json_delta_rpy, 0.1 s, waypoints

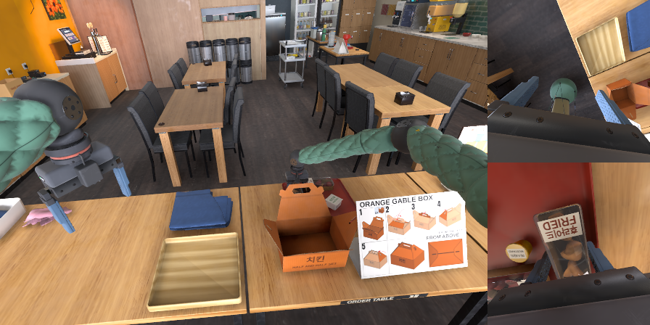R 752 -787 40, 0 0 -100, 78 63 0, 65. L 800 77 595, 0 0 -100, 0 -100 0, 110. Base. Camera 327 205 930, 51 -66 -55, -81 -58 -6

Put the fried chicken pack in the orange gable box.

{"right": {"position": {"x": 0.0, "y": 0.0, "z": 70.0}, "rotation": {"roll": -0.1, "pitch": -0.1, "yaw": -0.5}, "grip": 0.57}, "left": {"position": {"x": -0.1, "y": -0.3, "z": 0.2}, "rotation": {"roll": 0.0, "pitch": -0.1, "yaw": 0.0}}, "base": {"forward": 0.0, "left": 0.1, "turn_left": 0.0}}
